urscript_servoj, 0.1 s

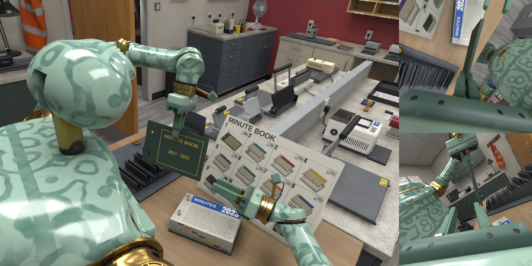R joints 73 33 -88 85 -27 79 -106, 407 1 204, -45 88 13, 80 47 -38, 40. L joints 126 45 -104 106 -89 114 -40, 385 185 284, -25 -13 -96, -85 -45 28, 5. Torso joints 369. Base. Camera -22 -406 715, 55 66 -51, 79 -60 8
servoj([1.2754, 0.5825, -1.5329, 1.4789, -0.4661, 1.3819, -1.8498]) # right
rq_move(162) # right
servoj([2.1913, 0.7921, -1.8105, 1.8584, -1.5490, 1.9816, -0.6904]) # left
rq_move(244) # left
set_torso([0.369])
set_base([0.000, 0.000, 0.0000])

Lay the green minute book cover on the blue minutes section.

servoj([1.2661, 0.5717, -1.5169, 1.4829, -0.4713, 1.3752, -1.8835]) # right
servoj([2.1335, 0.7156, -1.7320, 1.8869, -1.4701, 1.9106, -0.4955]) # left
rq_move(255) # left
set_base([0.000, 0.000, 0.0002])
